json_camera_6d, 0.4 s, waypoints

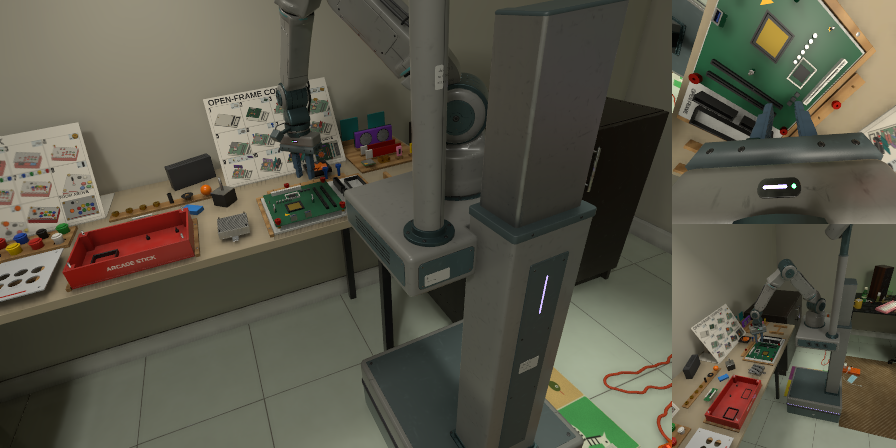R -89 -145 1130, 10 84 52, -87 -17 45, 30. Base. Camera 544, -11 -85 -52
{"arm": {"position": [-0.089, -0.145, 1.130], "rotation": [-0.473, 0.507, -0.721, -0.875, -0.173, 0.453], "gripper": 0.030}, "base": [0.000, 0.000, 0.000]}

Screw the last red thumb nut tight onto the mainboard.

{"arm": {"position": [-0.145, -0.165, 1.187], "rotation": [0.309, 0.475, -0.824, -0.946, 0.247, -0.212], "gripper": 0.030}, "base": [0.000, 0.000, 0.000]}
